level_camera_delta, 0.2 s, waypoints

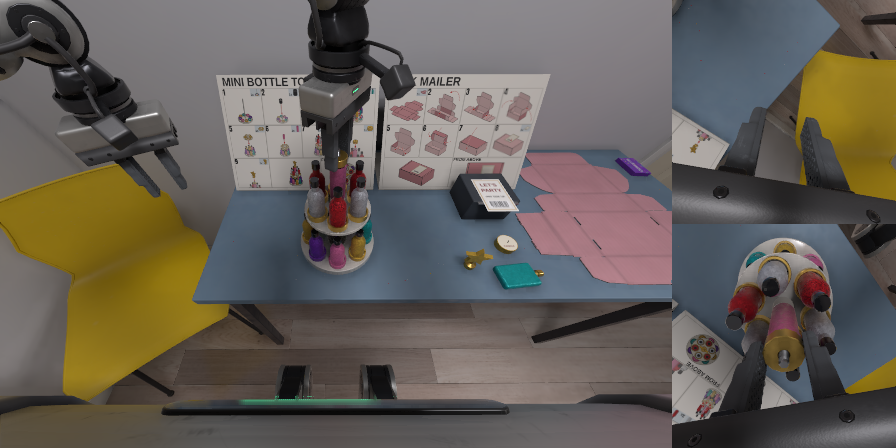R 3 228 315, 0 100 0, -49 0 -87, 32. L -288 262 285, 0 100 0, -89 0 -46, 32. Base. Head 0 53. Camera 489, 0 79 61, 100 0 0

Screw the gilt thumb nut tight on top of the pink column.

R500500500499507500492 L500500500500500500500 B500500500
